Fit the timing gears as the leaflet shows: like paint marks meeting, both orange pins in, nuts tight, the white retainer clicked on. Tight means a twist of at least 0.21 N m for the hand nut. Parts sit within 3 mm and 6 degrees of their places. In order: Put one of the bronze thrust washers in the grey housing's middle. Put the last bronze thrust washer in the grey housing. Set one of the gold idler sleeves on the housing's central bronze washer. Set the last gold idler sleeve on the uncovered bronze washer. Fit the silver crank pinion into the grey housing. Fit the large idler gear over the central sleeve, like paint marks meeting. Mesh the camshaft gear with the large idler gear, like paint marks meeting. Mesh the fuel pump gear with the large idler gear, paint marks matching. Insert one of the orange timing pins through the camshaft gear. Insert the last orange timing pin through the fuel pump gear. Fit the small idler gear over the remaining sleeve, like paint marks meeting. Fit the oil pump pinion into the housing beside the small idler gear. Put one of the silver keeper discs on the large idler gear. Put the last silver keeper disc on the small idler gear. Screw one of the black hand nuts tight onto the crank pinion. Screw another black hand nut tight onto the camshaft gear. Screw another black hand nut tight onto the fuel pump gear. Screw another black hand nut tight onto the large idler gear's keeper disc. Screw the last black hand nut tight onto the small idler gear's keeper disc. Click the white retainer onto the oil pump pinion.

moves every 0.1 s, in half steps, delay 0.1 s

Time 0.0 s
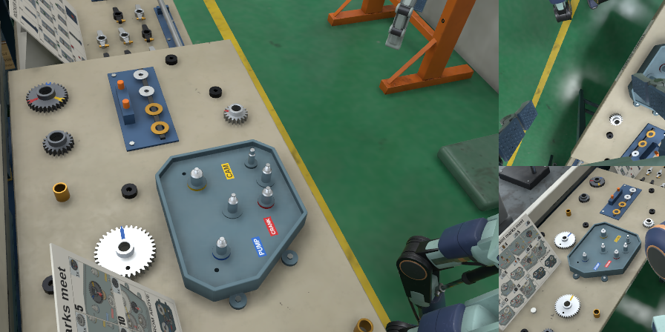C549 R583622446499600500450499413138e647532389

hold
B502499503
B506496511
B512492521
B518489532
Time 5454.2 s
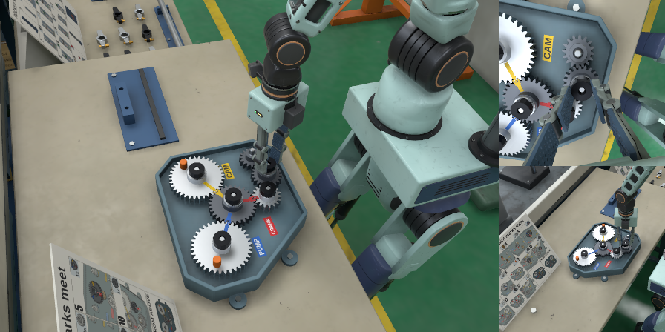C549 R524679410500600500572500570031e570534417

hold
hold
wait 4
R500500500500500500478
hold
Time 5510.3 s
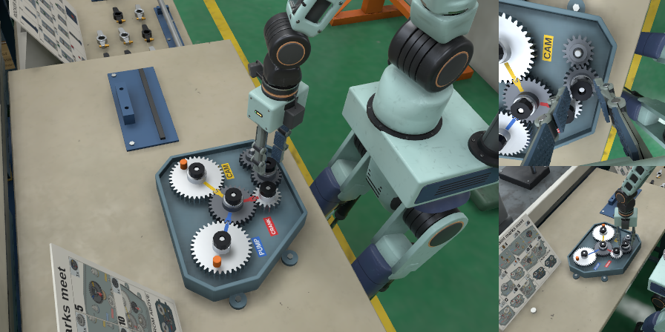C549 R524679410500600500572500570040e570534417

hold
hold
hold
hold
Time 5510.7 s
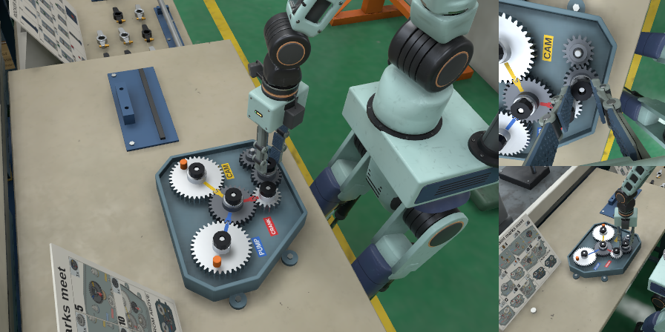C549 R524679410500600500572500570032e570534417

hold
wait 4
R500500500500500500514
R500500500500500500509
hold
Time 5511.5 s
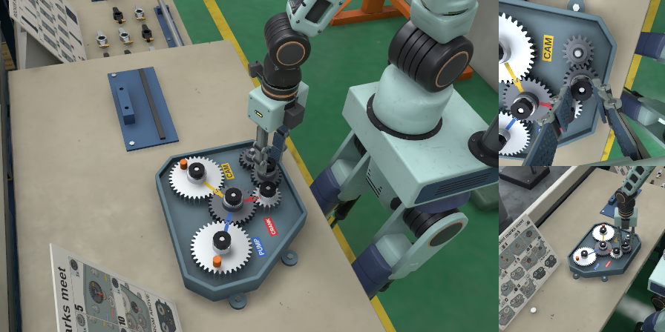C549 R524679410500600500572500570038e570534417

hold
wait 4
R500500500500500500478
hold
hold
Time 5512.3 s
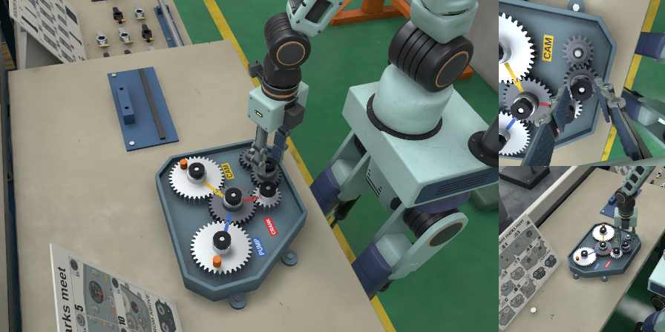C549 R524679410500600500572500570039e570534417

hold
hold
hold
hold
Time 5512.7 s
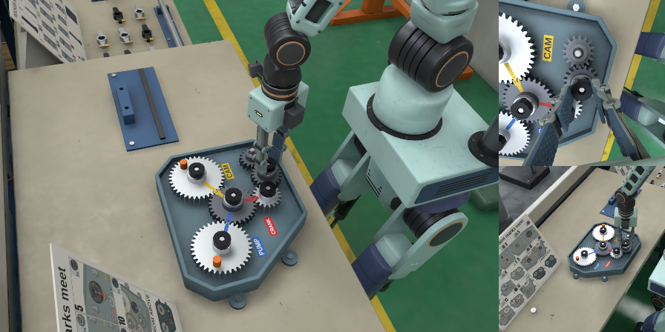C549 R524679410500600500572500570031e570534417

hold
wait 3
R500500500500500500515
R500500500500500500509
hold
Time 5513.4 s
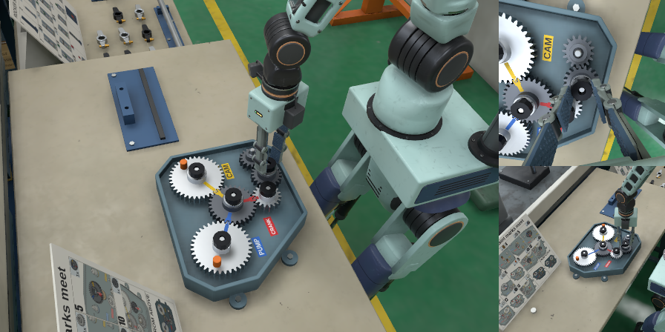C549 R524679410500600500572500570037e570534417

hold
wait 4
R500500500500500500478
hold
hold
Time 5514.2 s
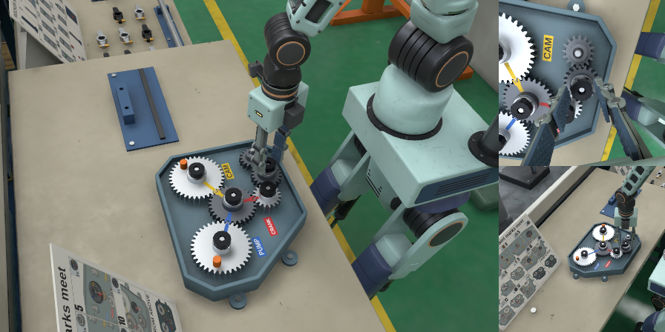C549 R524679410500600500572500570040e570534417

hold
hold
hold
hold
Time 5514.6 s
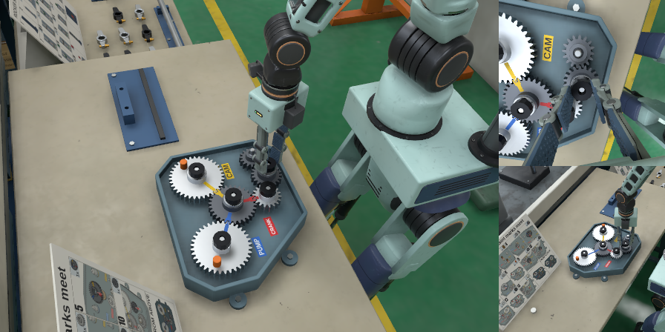C549 R524679410500600500572500570032e570534417

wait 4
R500500500500500500514
R500500500500500500509
hold
hold
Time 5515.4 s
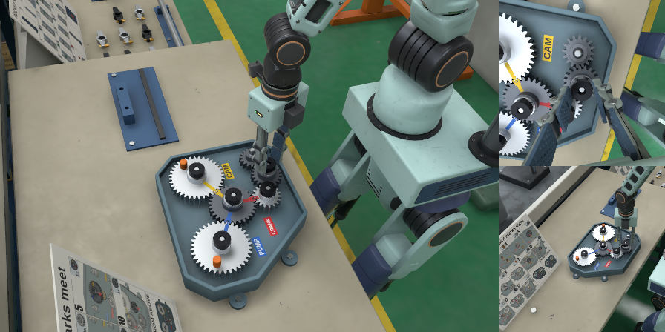C549 R524679410500600500572500570039e570534417

hold
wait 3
R500500500500500500478
hold
hold
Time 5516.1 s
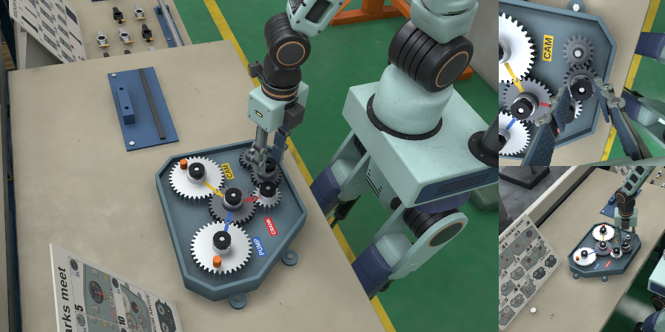C549 R524679410500600500572500570037e570534417

hold
hold
hold
hold
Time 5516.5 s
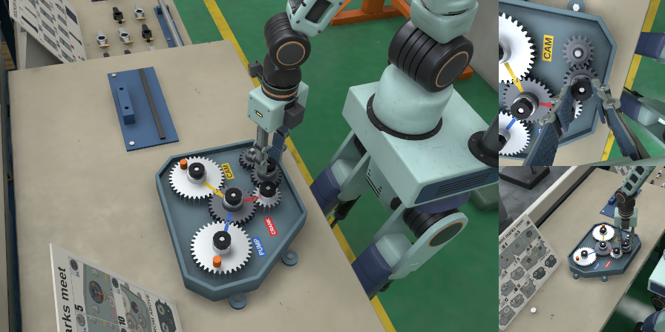C549 R524679410500600500572500570031e570534417

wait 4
R500500500500500500514
R500500500500500500509
hold
hold
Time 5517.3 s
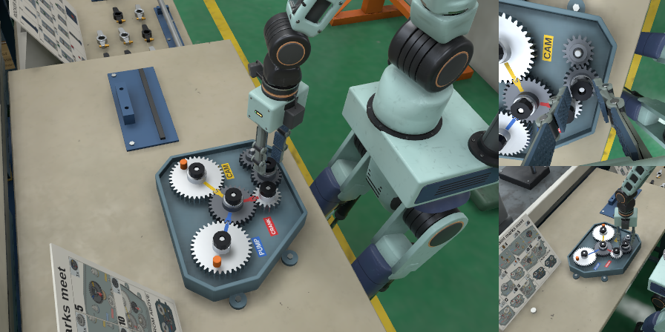C549 R524679410500600500572500570041e570534417

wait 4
R500500500500500500478
hold
hold
hold
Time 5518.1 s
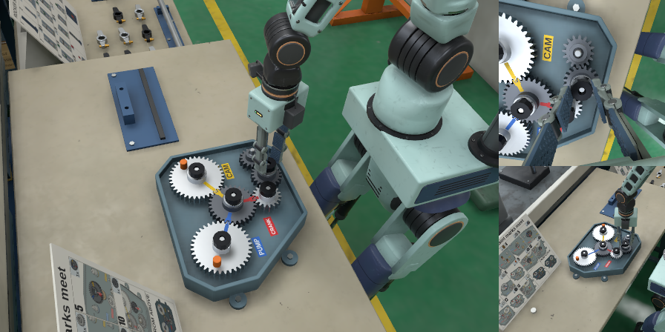C549 R524679410500600500572500570032e570534417

hold
hold
hold
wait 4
R500500500500500500515
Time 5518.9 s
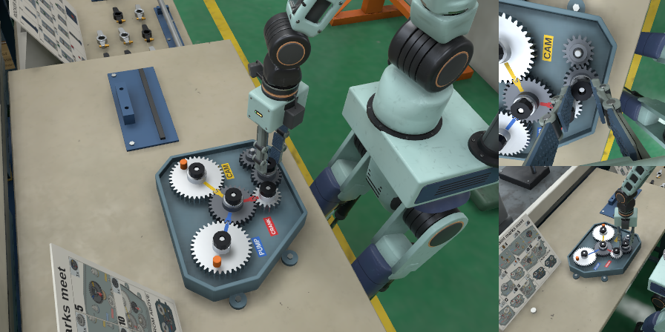C549 R524679410500600500572500570031e570534417

R500500500500500500509
hold
hold
hold
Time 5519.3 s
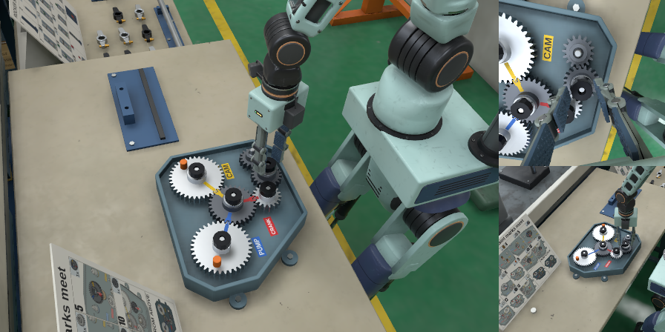C549 R524679410500600500572500570041e570534417

hold
hold
hold
R500500500500500500478
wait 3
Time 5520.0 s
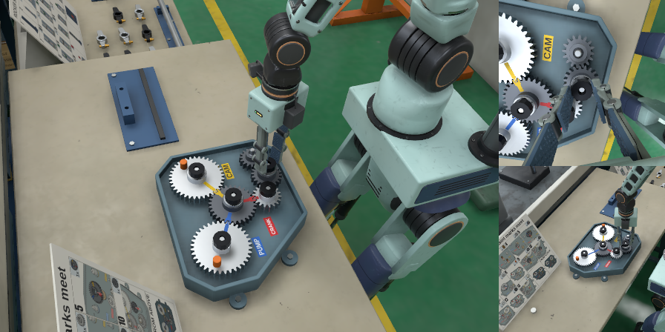C549 R524679410500600500572500570032e570534417

hold
hold
hold
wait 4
R500500500500500500515
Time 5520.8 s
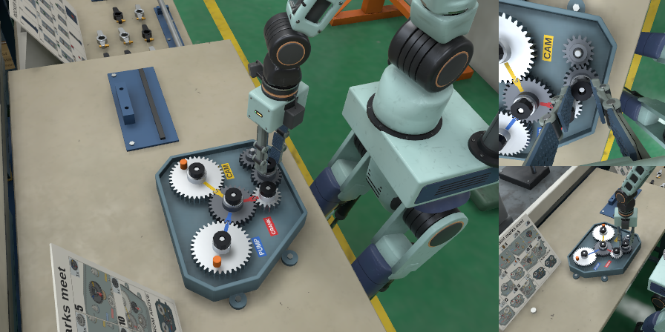C549 R524679410500600500572500570031e570534417

R500500500500500500509
hold
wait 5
R500500500500500500478
hold
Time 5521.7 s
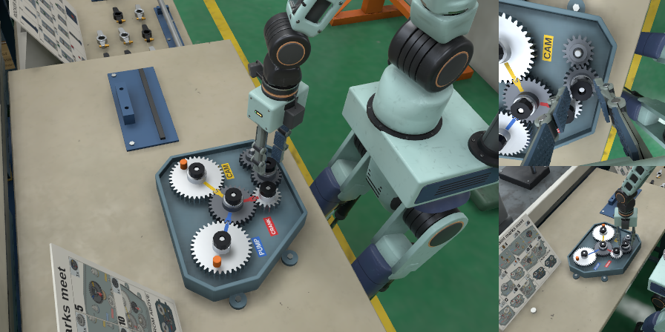C549 R524679410500600500572500570041e570534417

hold
hold
hold
hold
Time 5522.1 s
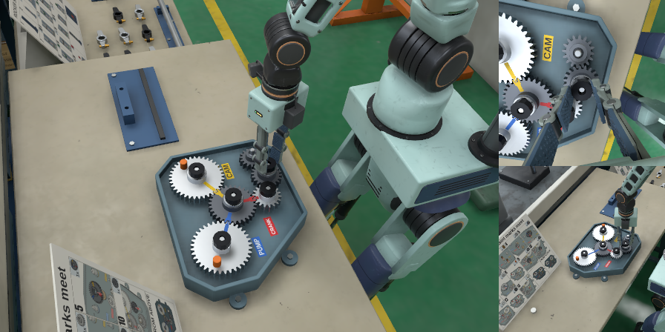C549 R524679410500600500572500570032e570534417

hold
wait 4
R500500500500500500515
R500500500500500500509
hold
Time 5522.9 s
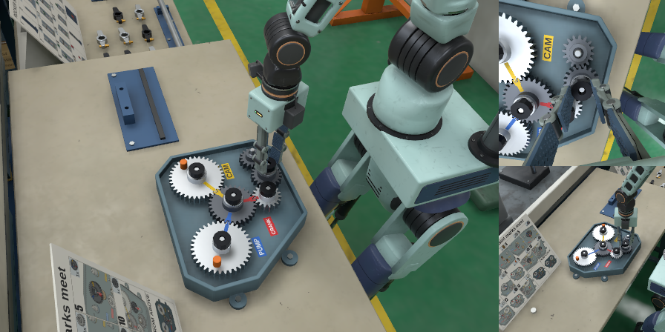C549 R524679410500600500572500570033e570534417

hold
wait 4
R500500500500500500478
hold
hold
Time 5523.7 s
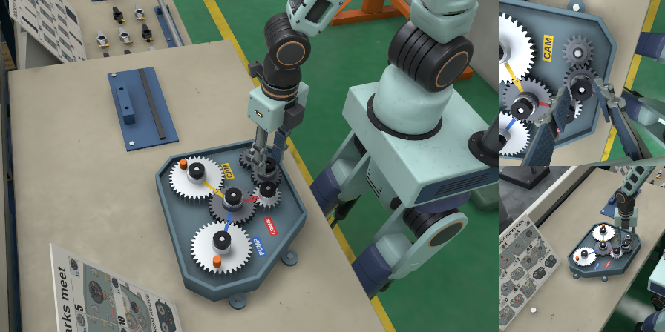C549 R524679410500600500572500570038e570534417

hold
hold
hold
hold
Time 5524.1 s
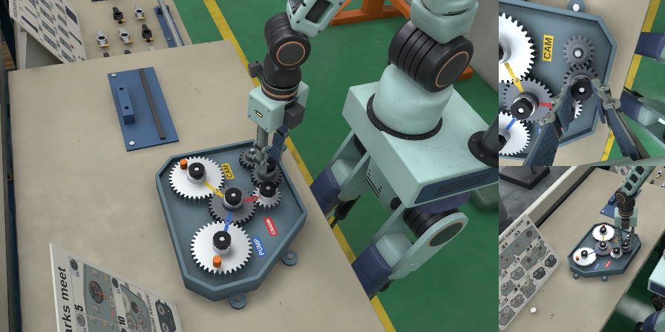C549 R524679410500600500572500570031e570534417

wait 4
R500500500500500500515
R500500500500500500509
hold
hold
